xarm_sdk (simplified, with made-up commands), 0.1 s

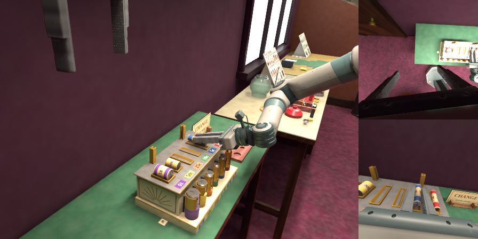R 649 -170 163, 92 -18 -34, -19 -98 0, 21. L 686 375 585, 0 0 -100, 0 -100 0, 128. Base. Camera 431 725 673, 29 -86 -43, -94 -33 4
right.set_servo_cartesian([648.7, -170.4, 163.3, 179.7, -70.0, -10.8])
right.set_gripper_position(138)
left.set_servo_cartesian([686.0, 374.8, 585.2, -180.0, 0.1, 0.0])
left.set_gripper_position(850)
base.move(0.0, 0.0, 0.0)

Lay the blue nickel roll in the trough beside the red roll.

right.set_servo_cartesian([649.0, -170.4, 160.1, 179.5, -70.0, -10.6])
right.set_gripper_position(0)
left.set_servo_cartesian([686.1, 375.1, 585.0, -180.0, 0.1, 0.0])
